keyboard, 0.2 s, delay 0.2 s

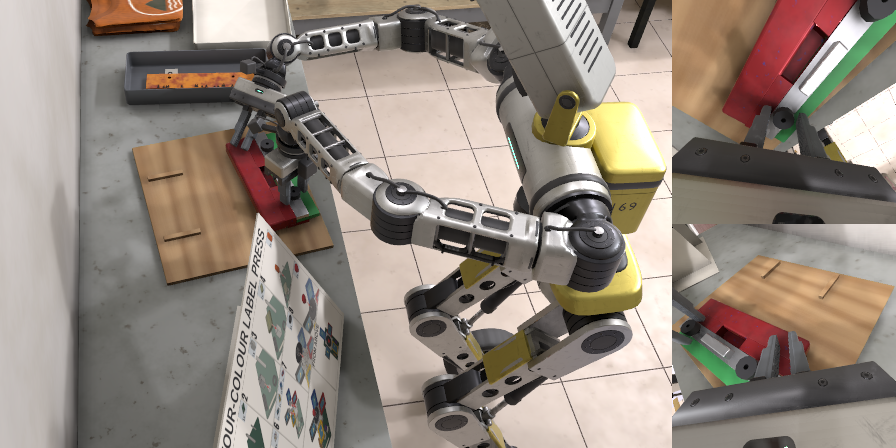R -129 1265 1270, -38 55 -75, -89 0 45, 14. L -18 1264 1139, 0 100 0, 69 0 72, 36. Base. Camera 1314, 4 77 64, 100 -5 0

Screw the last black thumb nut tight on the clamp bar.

L> a1 q24
